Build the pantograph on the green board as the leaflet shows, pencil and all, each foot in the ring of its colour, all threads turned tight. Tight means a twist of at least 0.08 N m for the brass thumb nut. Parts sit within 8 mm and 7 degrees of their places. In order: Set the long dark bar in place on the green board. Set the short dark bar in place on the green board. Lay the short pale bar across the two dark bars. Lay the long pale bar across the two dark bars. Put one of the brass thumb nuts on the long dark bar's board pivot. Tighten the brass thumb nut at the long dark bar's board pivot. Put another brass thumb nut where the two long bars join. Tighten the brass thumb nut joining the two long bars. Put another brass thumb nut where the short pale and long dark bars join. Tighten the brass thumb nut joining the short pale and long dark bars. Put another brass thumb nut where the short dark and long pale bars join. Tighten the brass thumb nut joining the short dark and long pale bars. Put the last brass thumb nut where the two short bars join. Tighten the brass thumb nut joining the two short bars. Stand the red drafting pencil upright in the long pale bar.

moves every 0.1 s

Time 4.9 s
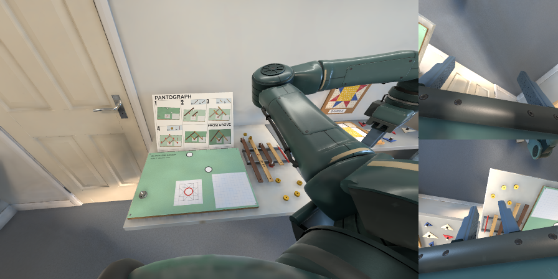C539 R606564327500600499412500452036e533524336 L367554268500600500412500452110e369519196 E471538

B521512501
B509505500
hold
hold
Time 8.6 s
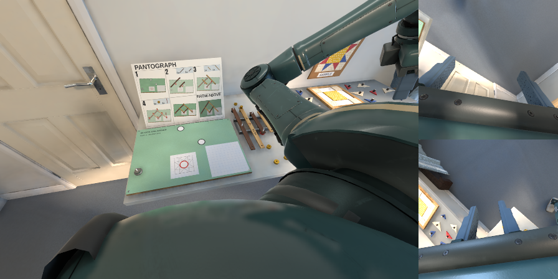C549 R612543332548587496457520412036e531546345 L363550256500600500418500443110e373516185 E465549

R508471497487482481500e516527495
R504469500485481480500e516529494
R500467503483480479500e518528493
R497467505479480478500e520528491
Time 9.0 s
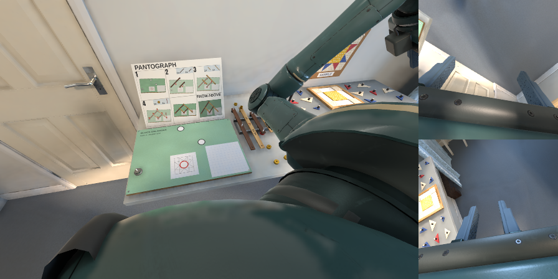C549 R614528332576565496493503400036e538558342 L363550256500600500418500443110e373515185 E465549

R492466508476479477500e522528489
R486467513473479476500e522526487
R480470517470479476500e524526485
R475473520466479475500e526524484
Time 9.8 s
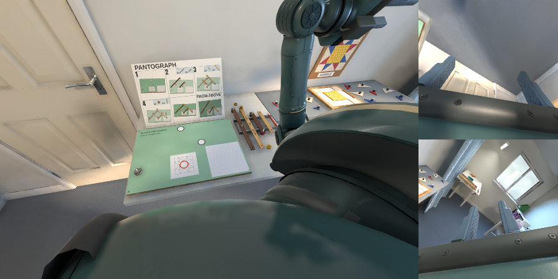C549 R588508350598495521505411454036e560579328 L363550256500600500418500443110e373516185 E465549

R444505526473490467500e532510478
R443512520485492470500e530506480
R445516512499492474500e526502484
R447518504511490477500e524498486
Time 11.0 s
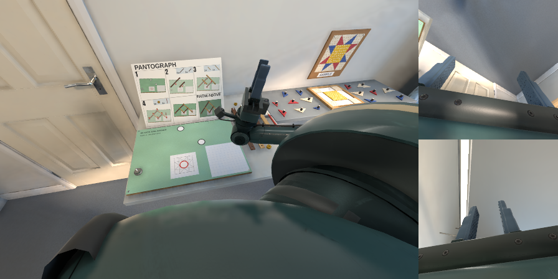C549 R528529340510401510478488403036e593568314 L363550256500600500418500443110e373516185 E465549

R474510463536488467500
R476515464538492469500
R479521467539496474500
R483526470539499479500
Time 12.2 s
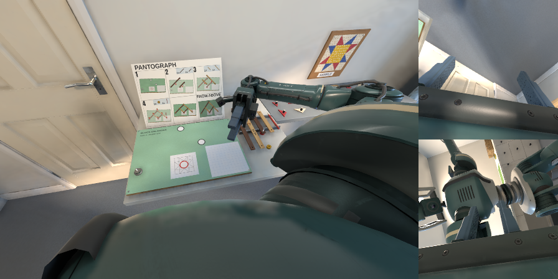C549 R510566317462511408508599509036e592548325 L363550256500600500418500443110e373516185 E465549

R498529523533497500500e493492508
R499525527532496500500e493491508
R500522531532496499500e493490508
R501518535531496499500e494490507
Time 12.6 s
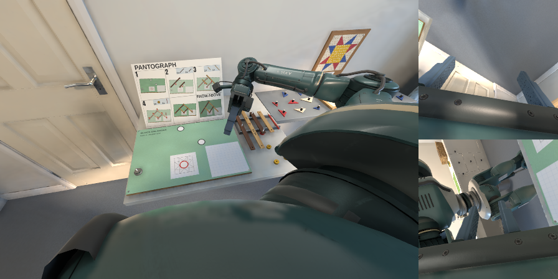C549 R510576329468554422506583555036e589544328 L363550256500600500418500443110e373516185 E465549

R502514537528496498500e495488506
R503511537526497496500e494490506
R503508536524498495500e495490505
R504506533521499494500e496490504
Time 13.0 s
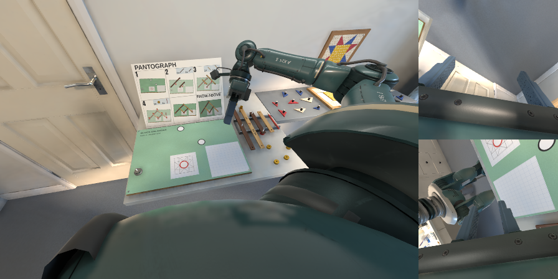C549 R511581345475581446507557582036e586540331 L363550256500600500418500443110e373516185 E465549

R504504530519500494500e496489504
R503504526517501493500e496489504
R503503522514502493500e497490503
R503503520513503493500e498490503
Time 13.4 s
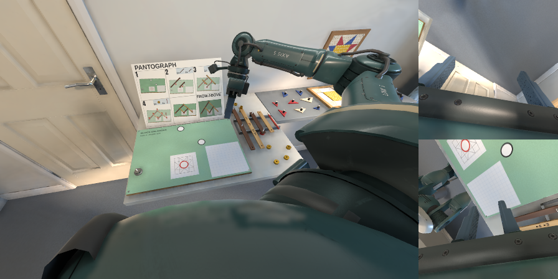C549 R513582356483593467513535593036e584535332 L363550256500600500418500443110e373516185 E465549

R503503517511504494500e498492503
R503503515510504494500e498491501 Le500500500
R504503513509504494500e499491500
R504502512508504494500e498492501
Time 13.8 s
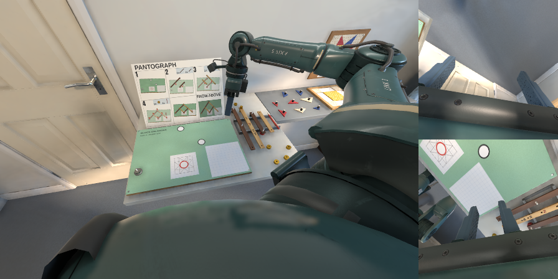C549 R515584363491598482522519596036e584531333 L363550256500600500418500443110e373516185 E465549

R503502511507504495500e498494501
R503501509507504496500e499493500
R504501508506503497500e499493500
R504500508505503497500e499493500
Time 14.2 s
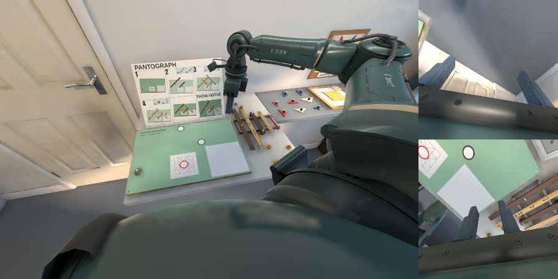C549 R516584367496600492527509596036e583528333 L363550256500600500418500443110e373516185 E465549

R503500507505503497500e499494500
R502500506504502498500e499495500
R502500505503502498500
R502500504503501498500
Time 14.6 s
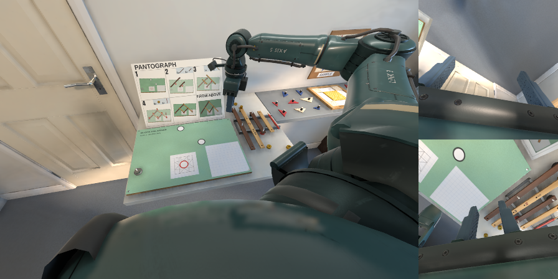C549 R517584369499600498531502595036e582526333 L363549256500600500418500443110e373515185 E465549

R502500503502501499500
R501500502501501500500
hold
hold
R501500500501499500500
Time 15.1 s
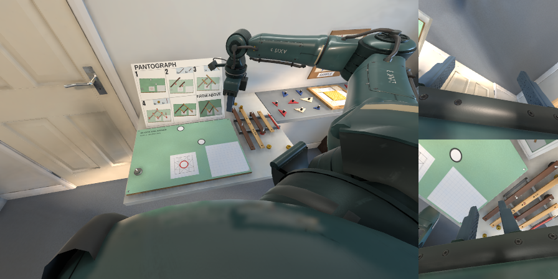C549 R517584370500600500532501595036e583526333 L363549256500600500418500443110e373515185 E465549

R504504499500491499500
R508508499500481499500
R513514498500469500500
R517519496500459500500e513505491
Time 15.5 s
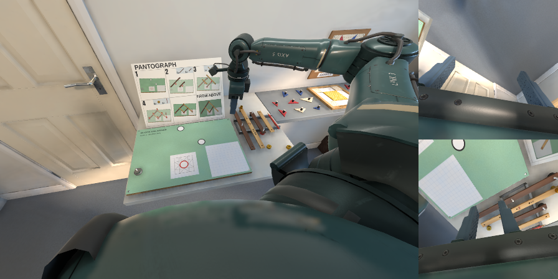C549 R520586370500600500512500599036e585527332 L363549256500600500418500443110e373515185 E465549

R520522496500452499500e514505490
R521523496500448499500e513507490
R522524495500447499500e515508488
R522524495500446500500
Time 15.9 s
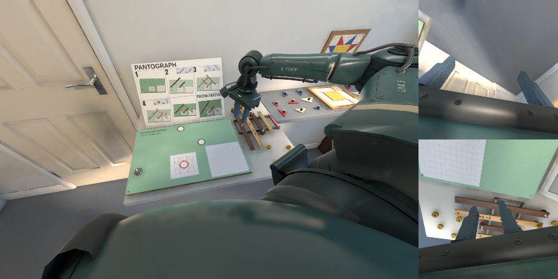C549 R530598367501600500435500576036e592531327 L363550256500600500418500443110e373516185 E465549

R521524496500446500500
R521524496500447499500
R519521496500453499500
R516518496500460499500
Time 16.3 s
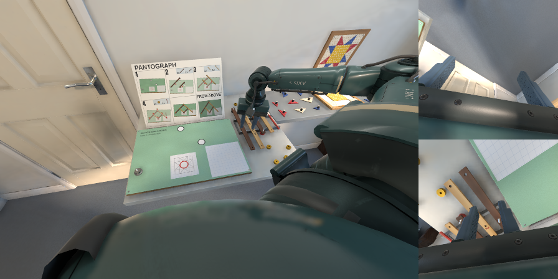C549 R538607366500600500401500517036e597534322 L363550256500600500418500443110e373516185 E465549

R511518498500472500500
R506518499500485500500
R503512500500494500500
R500504500
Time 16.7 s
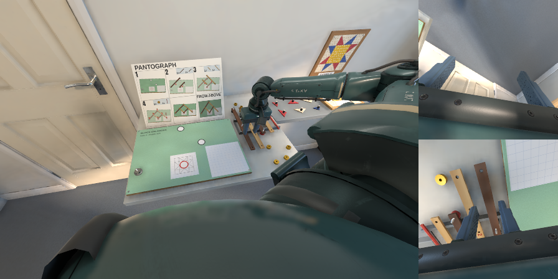C549 R542615365500600501402500481036e598534321 L363550256500600500418500443110e373516185 E465549

hold
hold
R500512500499500499500
R500524500498501499500
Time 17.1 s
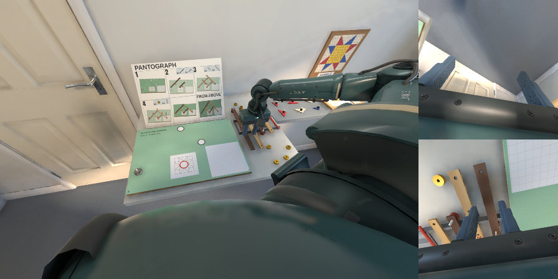C549 R542618365501600500402501481036e597535322 L363550256500600500418500443110e373516185 E465549

R500526500
R500521500
R501512500
R501504500
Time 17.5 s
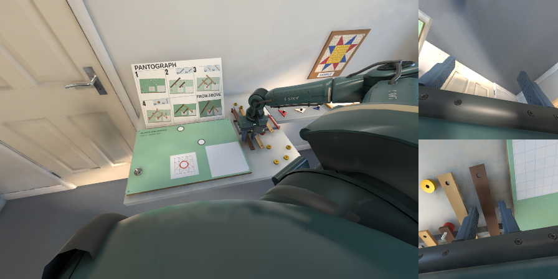C549 R543626365501600499402501482036e594536325 L363550256500600500418500443110e373516185 E465549

hold
R500500500500500500464
hold
hold
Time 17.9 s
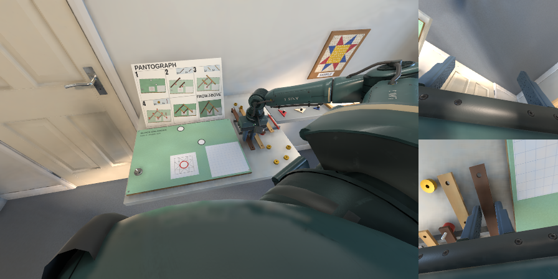C549 R543626365501600499402501482021e594536325 L363550256500600500418500443110e373516185 E465549

hold
hold
hold
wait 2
R500485500
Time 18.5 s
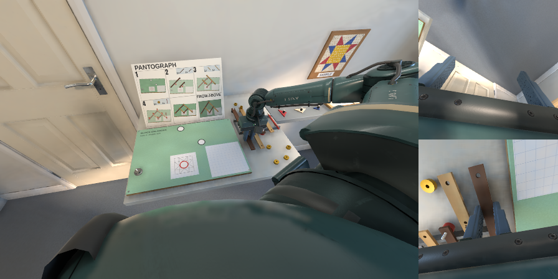C549 R543625365501600499402501482019e594536325 L363550256500600500418500443110e373516185 E465549

R498471497
R491468485500503500500
R483473472500506500500
R473484460500508500500
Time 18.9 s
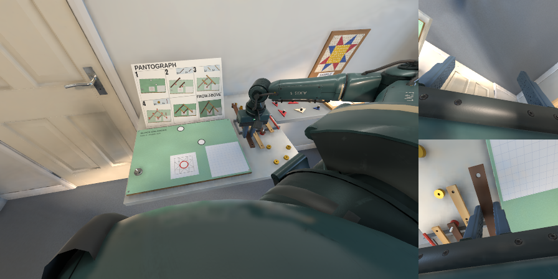C549 R537613357501600499401501488019e598535321 L363550256500600500418500443110e373516185 E465549

R465495455500510500500
R454501461500511500500e476495524 Le500500501
R445501473500511500500
R440499486500511500500
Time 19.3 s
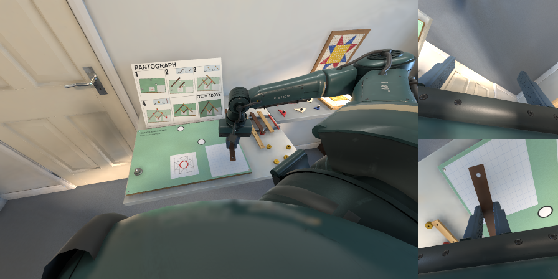C549 R516612342502600499400502504019e588533330 L363550256500600500418500443110e373515185 E465549

R437501491499511500500
R436500494500511501500
R437500495501511501500e437498523
R436500495500510501500e436499518
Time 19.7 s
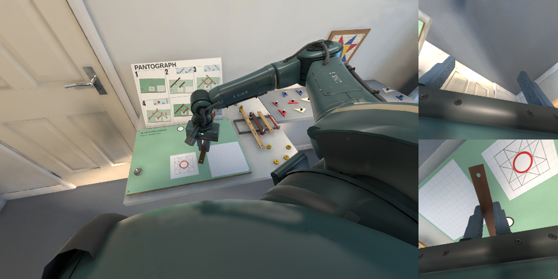C549 R488613339502600499402502520019e561532343 L363550256500600500418500443110e373516185 E465549

R436500495500510501500e437502511
R437500495501511500500e437504505
R436500495501511500500e438504500
R436499495501510501500
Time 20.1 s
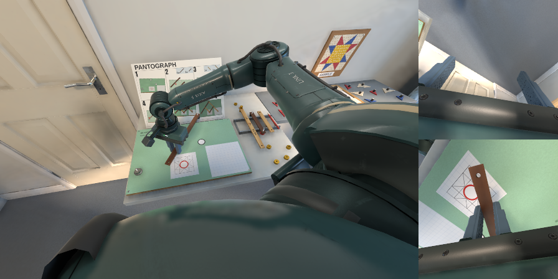C549 R464613337502600499406502534019e533533346 L363550256500600500418500443110e373516185 E465549

R436500495501510501500
R440500495500510501500
R448502496500508501500
R466509498501505501500
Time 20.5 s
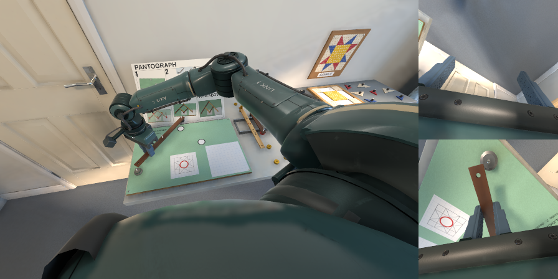C549 R436613335501600499412502548019e509537339 L363550256500600500418500443110e373515185 E465549

R484516500
R496512502
R500505501500500500500
hold
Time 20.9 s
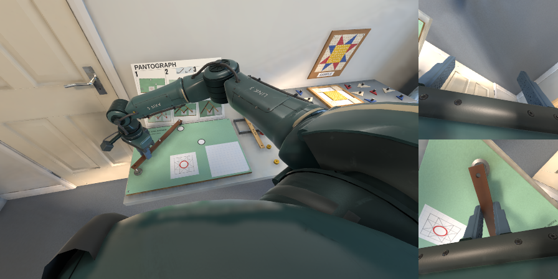C549 R434618335501600499413501549019e505540337 L363549256500600500418500443110e373515185 E465549

hold
R499501499
R499503498500501500500
R499504498
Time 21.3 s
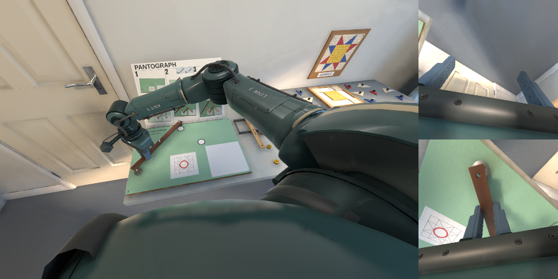C549 R433618334501600499413501549019e504540337 L363550256500600500418500443110e373515185 E465549

R499504500
hold
hold
R501500500
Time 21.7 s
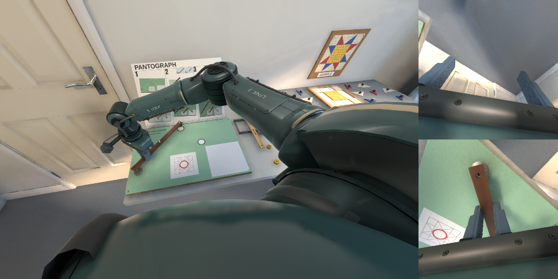C549 R433619334501600499413501550019e504541337 L363550256500600500418500443110e373515185 E465549

hold
hold
R500502500
R500504500501500500500
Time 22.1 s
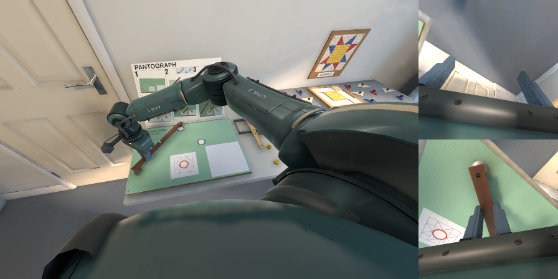C549 R433620334501600499413501550019e504541337 L363550256500600500418500443110e373515185 E465549

R500504500
R500503500
R500502500
hold
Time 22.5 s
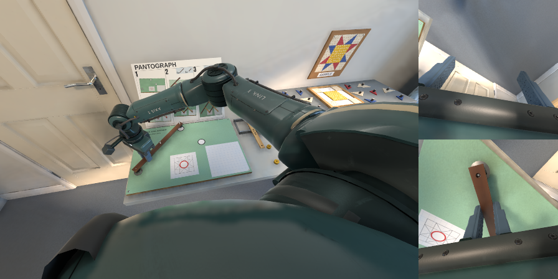C549 R433621334501600500413501550019e504542336 L363550256500600500418500443110e373515185 E465549

hold
R500503500
R500506500
R500506500
R500504500
